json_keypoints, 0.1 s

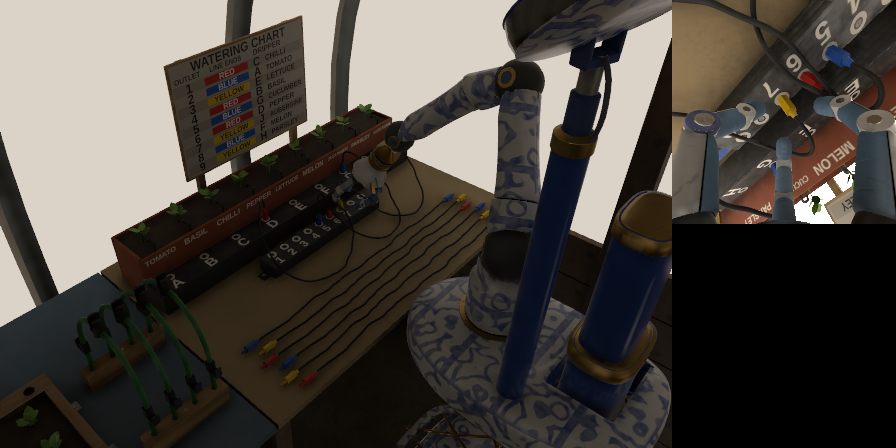R 573 -97 87, 50 16 -85, 81 27 52, 52, tips 0 -30 147, 34 22 146, -27 16 147. Base. Camera -322 887 1037, 55 -57 -62, -73 -68 -1
{"arm": {"points": [513.3, -117.1, 189.0, 543.5, -107.2, 67.8, 601.8, -87.7, 105.4], "thumb": [0.0, -29.6, 146.8], "index": [34.4, 22.3, 146.2], "middle": [-27.3, 15.8, 146.7]}, "base": [0.0, 0.0, 0.000]}

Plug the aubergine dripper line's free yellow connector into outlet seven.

{"arm": {"points": [488.6, -105.5, 212.5, 513.9, -95.1, 90.5, 574.3, -82.9, 124.3], "index": [33.4, 19.1, 147.3], "middle": [-27.1, 15.5, 146.7]}, "base": [-0.1, 0.0, 0.000]}
